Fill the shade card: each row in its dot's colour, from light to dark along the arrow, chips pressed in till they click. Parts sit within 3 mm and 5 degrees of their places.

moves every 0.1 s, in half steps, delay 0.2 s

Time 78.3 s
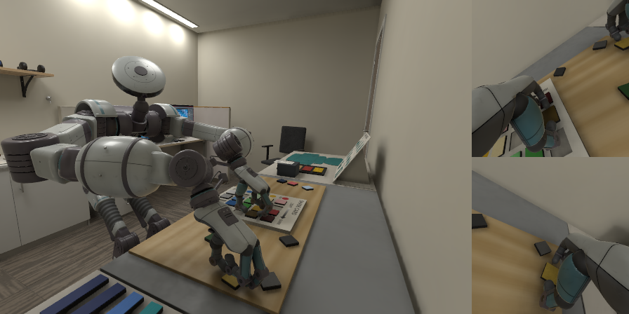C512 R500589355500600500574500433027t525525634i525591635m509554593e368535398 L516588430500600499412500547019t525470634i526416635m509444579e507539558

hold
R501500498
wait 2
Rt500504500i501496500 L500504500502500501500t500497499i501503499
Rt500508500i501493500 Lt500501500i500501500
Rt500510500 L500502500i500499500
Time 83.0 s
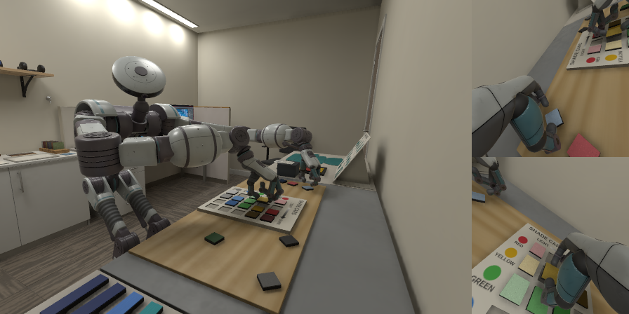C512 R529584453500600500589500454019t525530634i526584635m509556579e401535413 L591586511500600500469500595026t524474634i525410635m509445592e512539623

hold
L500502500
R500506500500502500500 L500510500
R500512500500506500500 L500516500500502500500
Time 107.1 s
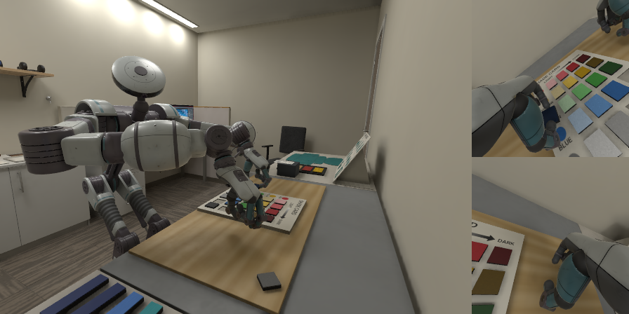C512 R508580396496600504561505421027t524525634i525591635m509554592e379530401 L521581481500600500419500558019t525470634i526416636m509445579e514538608

R526500400495528497500 L429500407500492500500e494506383
R526500400495528497500 L429498407500492500500e488504381
R525500402495526497500 L429500410500492500500e483504385
R524500406495526497500 L435502416500490500500e479502392
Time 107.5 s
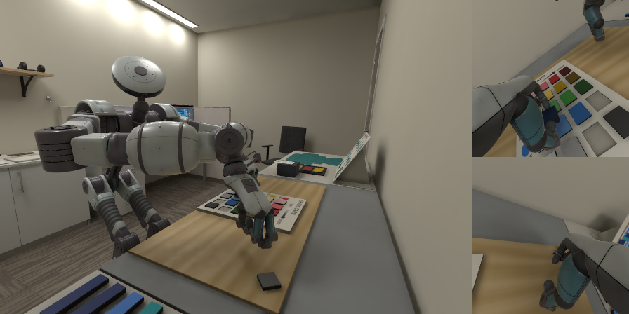C512 R513581375498600503544503410027t524525634i525591635m509554592e388529405 L506581461500600500415500553019t525470634i526416636m509445579e513540584

R519508425495526497500 L445508430499490497500e479504411
R515518446494524498500 L459512448499492497500e481506433
R508522469494514498500 L478516472
R505518489 L492518490
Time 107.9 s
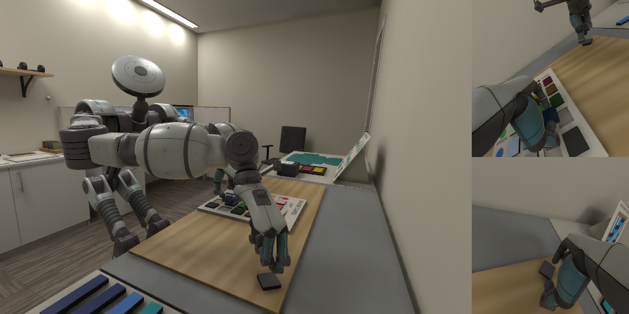C512 R517582357499600502526502403026t524525634i525591635m509554592e399529411 L493582445500600500412500547019t525470634i526416636m509445579e509541565

R501510498 L498512499
hold
hold
R500500500500500500500
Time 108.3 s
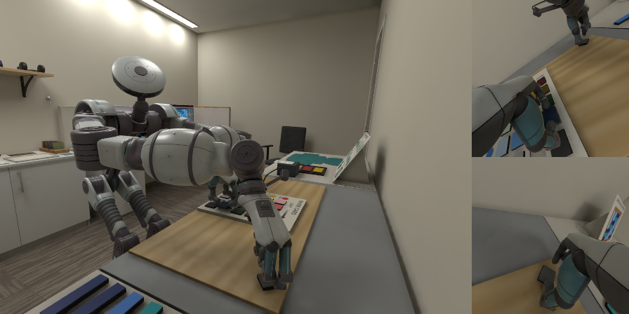C512 R518585354500600500522500402026t524525634i525591635m509554592e400530411 L491585442500600500411500546019t525470634i526416636m509445579e508542563

R502502501
R503508499 L502508501
R503516499 L503514502
R500520500 L503514502
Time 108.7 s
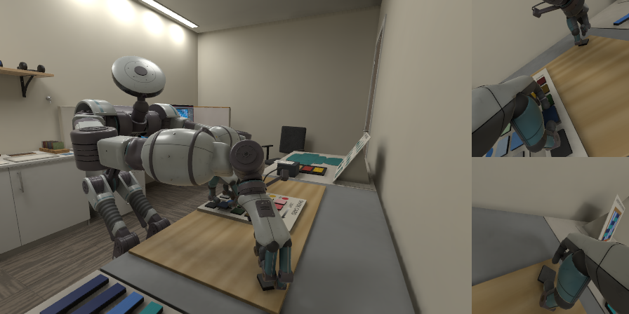C512 R518586354500600500522500402026t524525634i525591635m509554592e400530412 L491585442500600500411500546019t525470634i526416636m509445579e508542563

R500518500 L502510501
R498514499 L500508500
R500508500 L499508502
R500504500 L500508500
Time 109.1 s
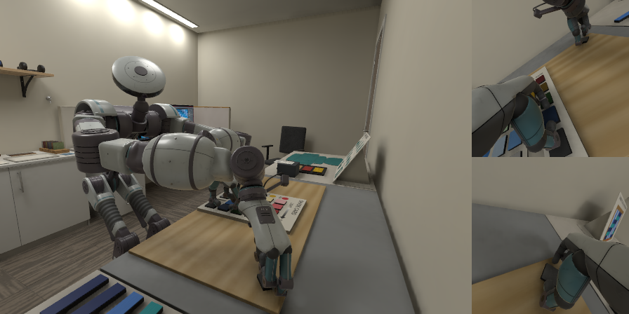C512 R519589354500600500522500402026t524525634i525591635m509554592e400532412 L492587443500600500411500546019t525470634i526416636m509445579e508543564

hold
hold
Rt500504499i501496500 L500506500t500498499i500503499
Rt500508499i501493500 L500504500t499500500i500501500
Rt500510500 L501502498t500501500i500499500
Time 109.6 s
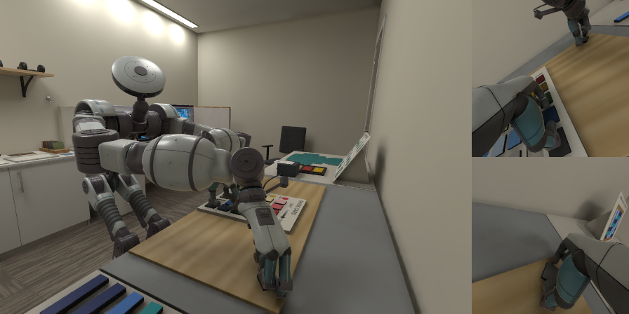C512 R518590354500600500522500402026t524525634i525591635m509554592e400532412 L492588443500600500411500546019t525470633i526416636m509445579e508544564

Ri501495500 L501498498
Rt500497499i500498499 L500486500502500504500t500502500i500498500
Rt500499498i500496498m500500498 L498474503503500507500t500503500i500497500m500500502
Rt500501498i500495498m500499496 L482478517505500510500t499504500i499495500m500501507e504486505
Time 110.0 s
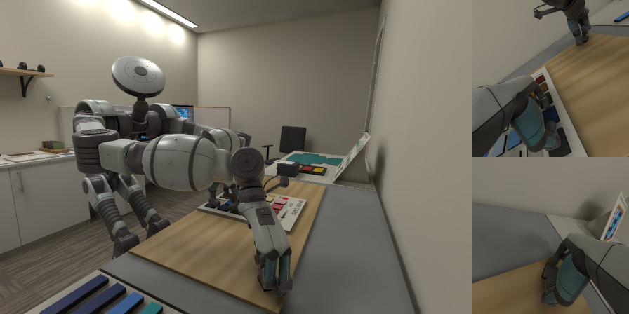C512 R519589354500600500522500402018t524532634i526586636m509554592e400532412 L492587443500600500411500546020t525470633i526415636m509445579e508544563

Rt500502499i500498499 L466490531507500512500m500500507e506492513
Rt501504499i501496499m500500496 L471514527505500508500m500500508
Ri501495499m500500496 L488534511m500500507
Rt500504499i501494499m500500496 L497542501
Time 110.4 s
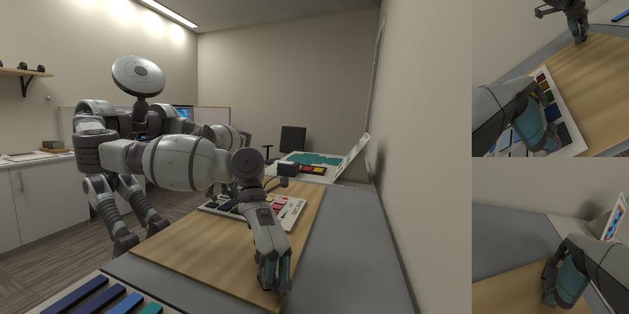C512 R518590354500600500522500402018t524530633i525585635m509553589e400532412 L487584447493600503412492546026t524475633i525410636m509445586e509543565

R501500498t500505498i501493498m500500496 L501536498i500499501
R501488498 L498534499
R502474501500498500500m500500497 L496526500i499496504
R498466515500492500500 L496496500m500500501
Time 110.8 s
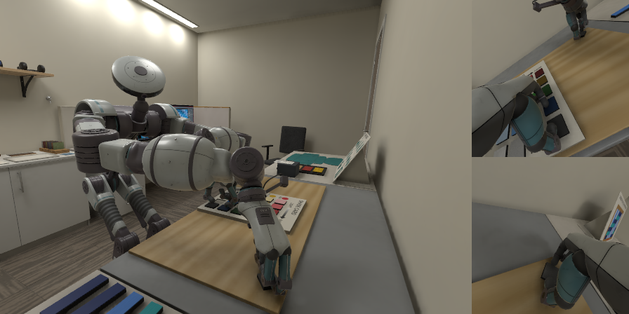C512 R518589354500600500522500402018t525530633i526584636m509553583e400532412 L487588448494600502411494546025t524475633i525412632m509446592e509545566

R491470532502488501500m500501498 L499466502i499495505e503476495
R482474555502484501500 L512458515i499496504e509472513
R477478578500480500500m500502498 L528466534i500500501e514480537
R472488589500478500500 L543480558500500500500i500502499e519490564
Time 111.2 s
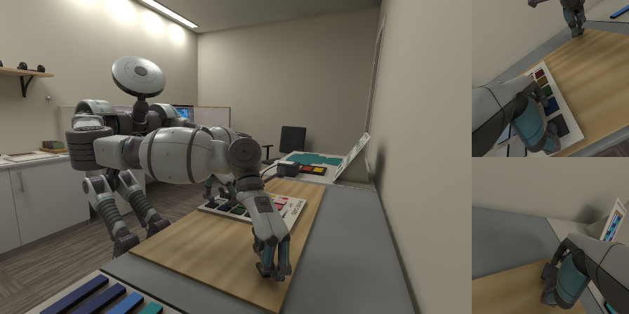C512 R517583359500600500528500404019t525530633i526584636m509554580e394529408 L487584448493600504411492546028t524475633i524408636m509446593e509542566

R473498594502480501500 L557484571498500499500i500502498e520492584
R473502594503480502500 L564484579498500499500e518490594
R473500594503480502500 L564482581e514488597
R471500593504480500500 L565480584501500498500e512486597
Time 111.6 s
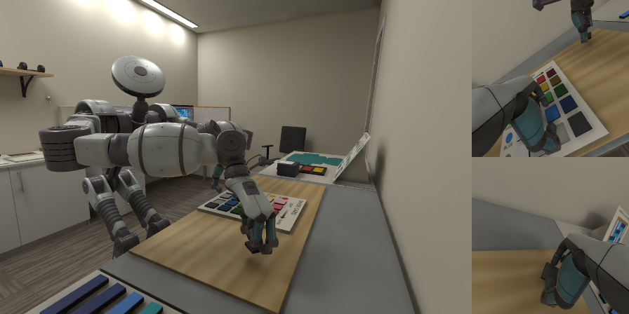C512 R512580377500600498542498409019t525530633i526584636m509556579e382529402 L496579460494600503412493546027t524475633i525409636m509446593e513540583

R470500595503480499500 L565478584499500497500e506488599
R470502595502478501500 L565478584e502488598
R472502596503478502500 L565480584e498486596
R470504595503480502500 L565482584501500498500e495486594
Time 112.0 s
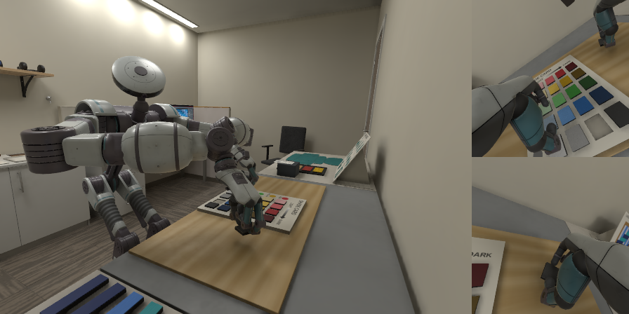C512 R506580394501600499553498415019t525530633i526584636m509556579e376530400 L508576475495600502411494546027t524475633i525409635m509446593e515538598

R472502593503480502500 L566480582499500497500e490486593
R471500593502480501500 L566478582e486484593
R470500595502480501500 L565480584498500499500e482488588
R472500596502478501500 L565480584e479486589
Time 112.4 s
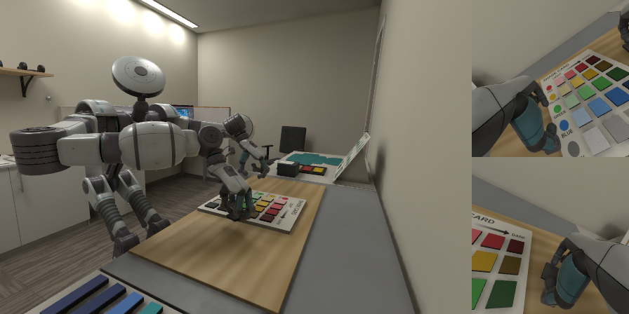C512 R500580416501600499567499425019t525530633i526584636m509556579e371530398 L524571495497600502411496546027t524475633i525409635m509446593e513534623

R473502594503478502500 L565480584499498497500e477488585
R473502594503480502500 L565478584e475486581
R473502594502480501500 L565480584499500497500e472486577
R473502592502480501500 L564480581e473486568
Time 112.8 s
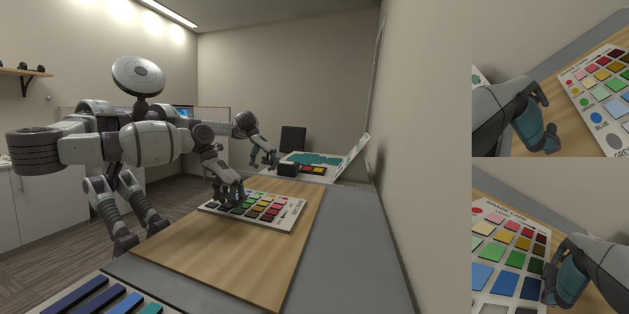C512 R494580436501600499577499436019t525530633i526584636m509556579e370531398 L537566513498600501411498546027t524475633i525409635m509446593e508531641

R473502587501480503500 L560482576499500497500e474488559
R478506571501480503500 L547484563
R486514552502482501500 L537488547
R492518528 L520494525
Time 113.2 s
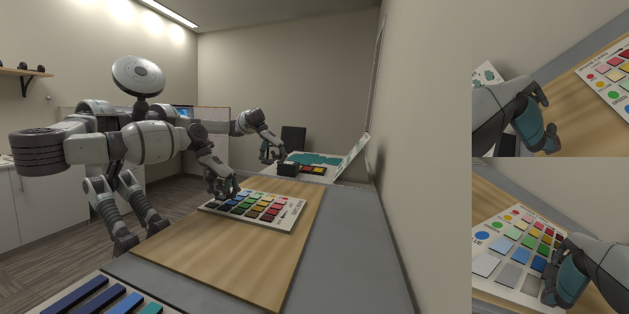C512 R489581453501600499585499447019t525530633i526584636m509556579e372531398 L549563527499600500411499546027t524475633i525409635m509446593e504529651

R498520511
L502500501
hold
hold
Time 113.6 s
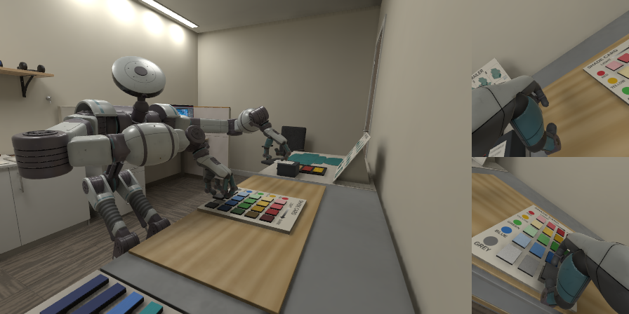C512 R487584460500600500588500453019t525530633i526584636m509556579e373533399 L554561534499600500411499546027t524475633i525409635m509446593e501529656

hold
hold
hold
R498508499
R498514499
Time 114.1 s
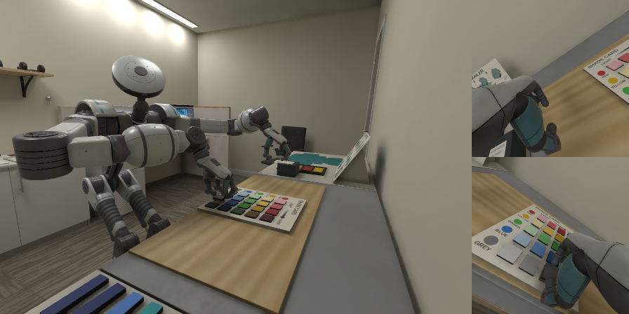C512 R487584460500600500588500453019t525530633i526584636m509556579e373533399 L554561534500600500411499546027t524475633i525409635m509446593e501529656

R498514499
R500510500
R500510500
R500510500
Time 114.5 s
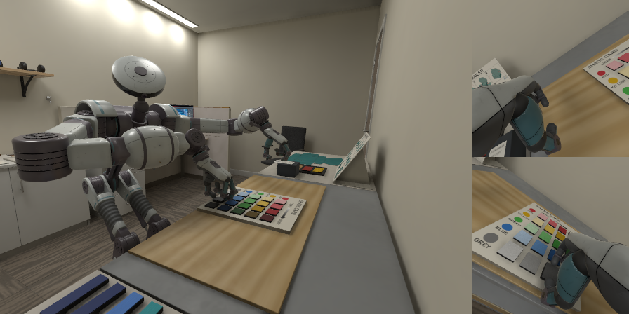C512 R486587460500600500588500453019t525530633i526584636m509556579e372534399 L554561534500600500411499546027t524475633i525409635m509446593e501529656

hold
hold
R500506500t500504499i501495499
R500504500t500501500i500498500
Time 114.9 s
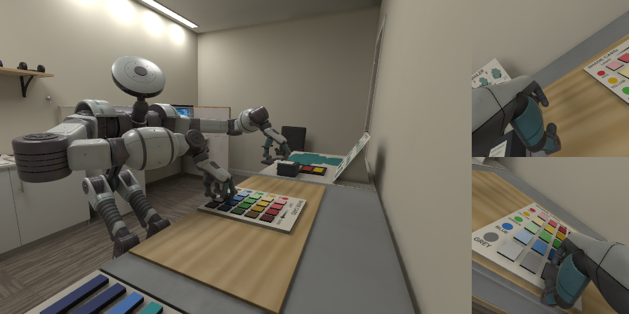C512 R486587460501600500588499453019t525530634i526584635m509556579e372535399 L554561534500600500411500546027t524475633i525409635m509446593e501529656

R500502500t500499500i500501500
R500498500
R500486500502500504500t500499500i500502500
R497474501503500507500t500498500i500502500m500500501
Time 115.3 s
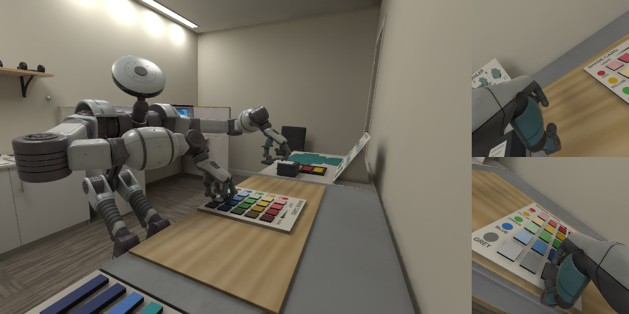C512 R486587460500600500588499453020t525530634i526584635m509556579e372535399 L554561534500600500411499546027t524475633i525409635m509446593e501529656

R475476506505500510500t500496500i499505500m500499506
R456492510506500513500t499497500m500498509e483486494
R462516507m500499509e483496494 L498500499
R485534502502500504500m500500507
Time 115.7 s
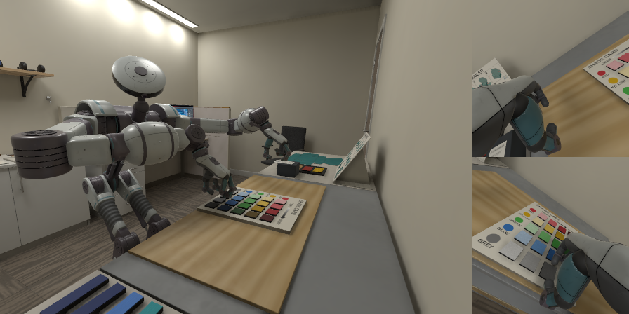C512 R482583461494600503588507453025t525526634i525589635m509554585e371532398 L554561534499600500411499546027t524475633i525409635m509446593e501528656

R497540501m500500505
R500536500m500500503
R498534503i499503503
R498526503i499504504
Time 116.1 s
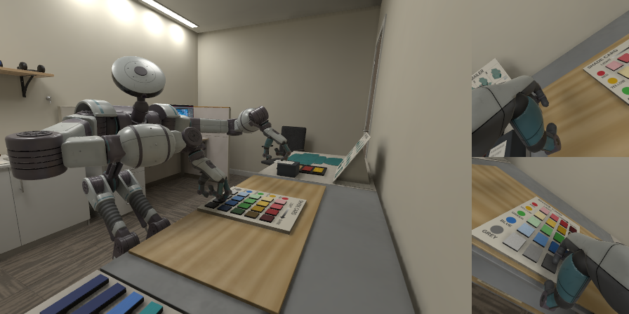C512 R480587461494600503588507453025t524526634i526588632m509554592e369534398 L554561534500600500411500546027t524475633i525409635m509446593e501529656

R498496503i499505505 L504504498500500500500
R500466500i498505506
R506456483500500504500i499504505
R510462461500500500500i500499500
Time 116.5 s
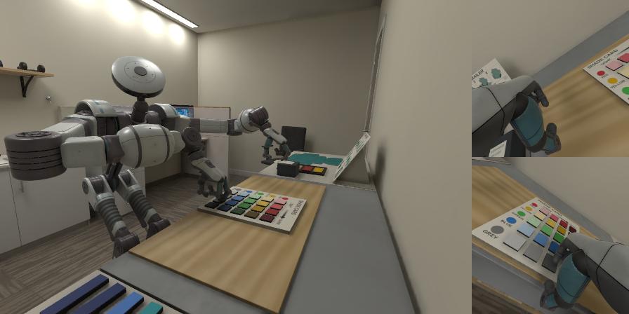C512 R480585461493600504588508453027t524526634i524592636m509554593e369532398 L554561534500600500411500546027t524475633i525409635m509446593e501529656

R514468438499500497500i500498498
R520466420498500496500
R524462411i500499499
R525460409498500496500e469478492
